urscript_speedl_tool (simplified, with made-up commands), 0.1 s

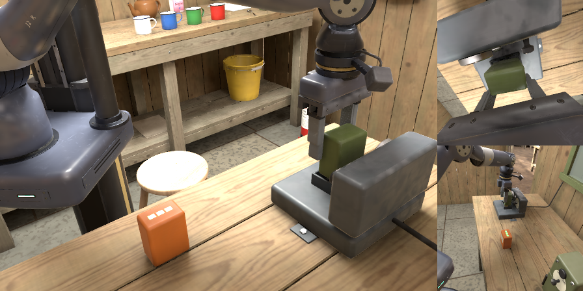R 162 300 506, 0 100 1, -82 1 -57, 60. Camera 405, -3 50 87, 100 6 0

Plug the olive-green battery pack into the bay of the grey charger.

speedl(in_tool([-0.001, -0.003, 0.055, 0.00, 0.00, 0.00]), a=5)
rq_move(139)
